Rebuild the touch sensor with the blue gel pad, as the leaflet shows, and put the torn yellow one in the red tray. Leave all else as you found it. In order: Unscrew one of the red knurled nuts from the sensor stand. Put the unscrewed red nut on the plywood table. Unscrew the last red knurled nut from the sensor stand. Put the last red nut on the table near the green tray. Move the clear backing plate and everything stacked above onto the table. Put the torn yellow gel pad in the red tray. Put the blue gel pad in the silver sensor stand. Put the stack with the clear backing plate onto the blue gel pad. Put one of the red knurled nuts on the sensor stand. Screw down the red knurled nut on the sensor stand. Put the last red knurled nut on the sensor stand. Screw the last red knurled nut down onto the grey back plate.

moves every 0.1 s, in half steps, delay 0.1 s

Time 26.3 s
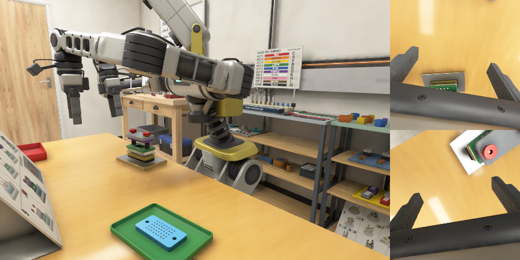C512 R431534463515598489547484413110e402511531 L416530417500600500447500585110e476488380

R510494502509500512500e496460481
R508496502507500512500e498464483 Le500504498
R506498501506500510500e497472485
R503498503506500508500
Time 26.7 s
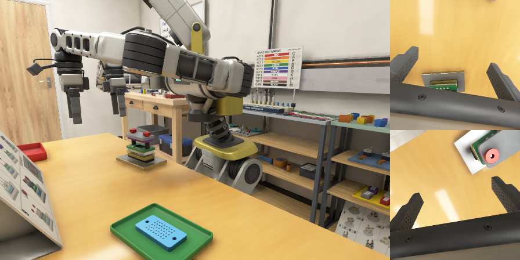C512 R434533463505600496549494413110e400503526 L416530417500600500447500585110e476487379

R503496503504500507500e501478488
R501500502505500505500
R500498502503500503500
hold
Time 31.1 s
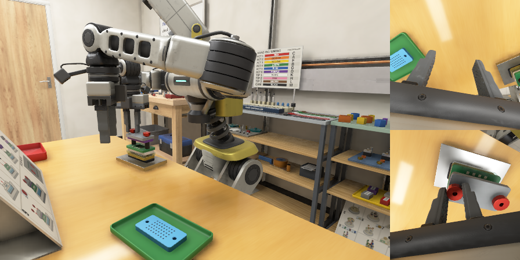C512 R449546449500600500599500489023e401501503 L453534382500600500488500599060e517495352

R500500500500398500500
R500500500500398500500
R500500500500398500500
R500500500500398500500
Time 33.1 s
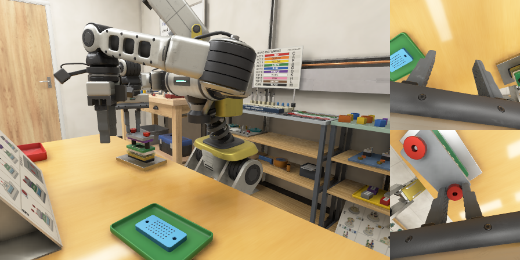C512 R449546450500600500412500452023e402504502 L453534382500600500488500599060e517495352

hold
hold
hold
R500500498498518500515
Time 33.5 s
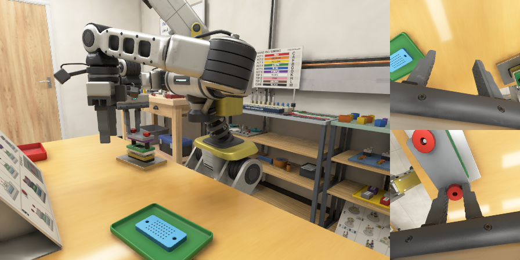C512 R449546450500600501418500442023e402504502 L453534382500600500488500599060e517494352

R500500498498540500500
R500500500500570500500
R500500502500596500500
R500500500500608500500
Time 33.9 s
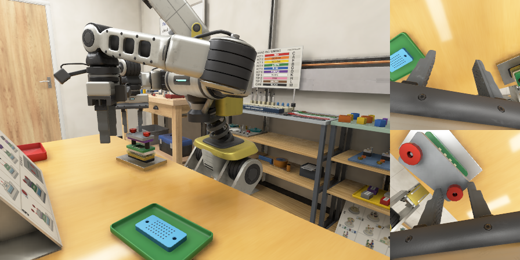C512 R449546450500600500403500478038e402504503 L453534382500600500488500599060e517494352

R500500500500610500500e497488503
R500498500500610500500
R500498500500610500500
R500500500500610500500
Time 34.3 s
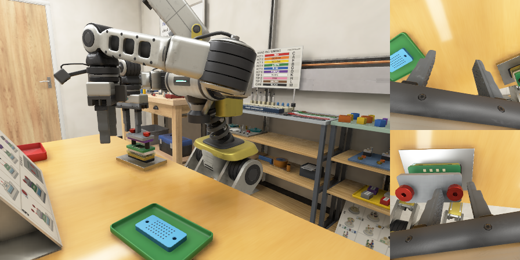C512 R449546450500600500418500557038e402502503 L453534382500600500488500599060e517495352

R500502500500610500500
R500500500500612500500e500490502
R500500500500612500500
R500500500500610500500
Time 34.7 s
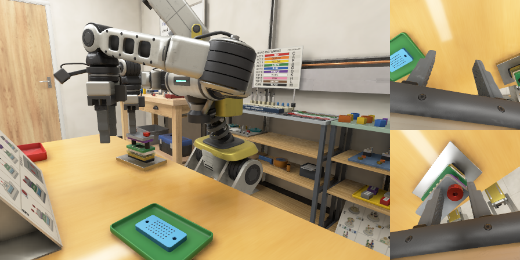C512 R449546450500600500497500600038e402500503 L453534382500600500488500599060e517495352

R500500500500610500500e499484504
R500500500500610500500
R500500500500610500500
R500500500500610500500
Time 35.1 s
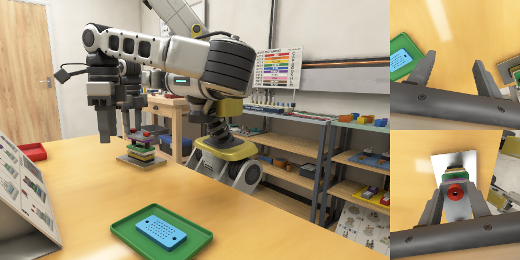C512 R449546450500600500564500576038e402497504 L453534382500600500488500599060e517495352

R500500500500610500500
R502500500500610500500
R500500500500610500500
R500500500500610500500e499484506
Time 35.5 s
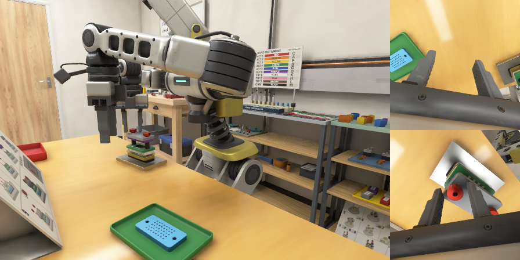C512 R449546450500600500600500504038e402496504 L453534382500600500488500599060e517495352

R500500500498612500500
R500500500498612500500
R500500500500610500500
R500500500500610498500
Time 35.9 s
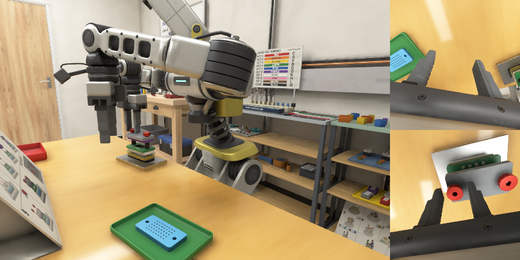C512 R449546450500600500570500428038e402493504 L453534382500600500488500599060e517495352

R500500500500606500500
R500498500500592500500e501484502
R500498500500566500462
R500500500500512500500
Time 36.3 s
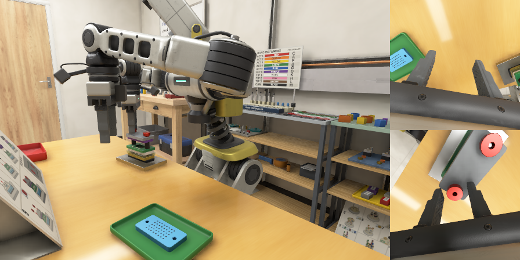C512 R449546450500600500504500400038e402491505 L453534382500600500488500599060e517495352

R500500500500458500500
R500500500500420500500
R500500500500400500500
R500500500500392500500
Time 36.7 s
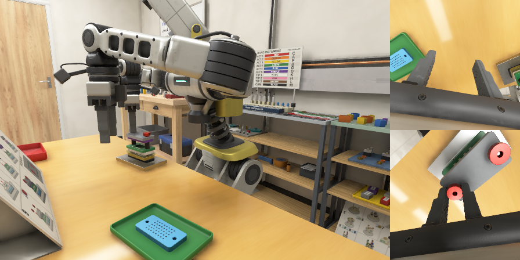C512 R449546450500600500539500408022e402491505 L453534382500600500488500599060e517495352

R500500500500392500500e498508501
R500500500500392500500
R500500500500392500500
R500500500500392500500
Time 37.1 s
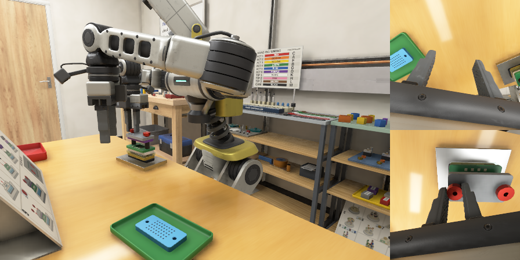C512 R449546449500600500594500465022e402494504 L453534382500600500488500599060e517495352

R500500500500392500500
R500502500500390500500e500506498
R500502500500390500500
R500502500500392500500
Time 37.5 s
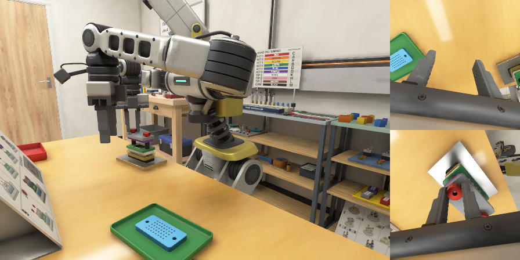C512 R449546449500600500589500545022e402496504 L453534382500600500488500599060e517495352

R500502500500392500500
R500502500500392500500
R498502500500392500500
R498502500500392500500
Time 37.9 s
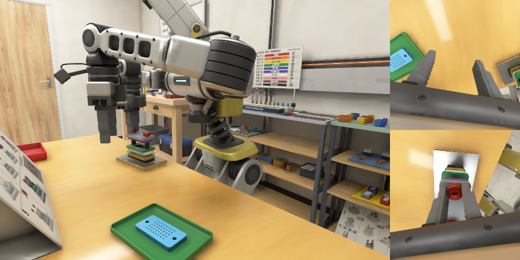C512 R449546450500600500528500596022e401499504 L453534382500600500488500599060e517495352

R498502500500392500500
R498502500500392500500e500506500
R498502500500392500500
R498502500500392500500
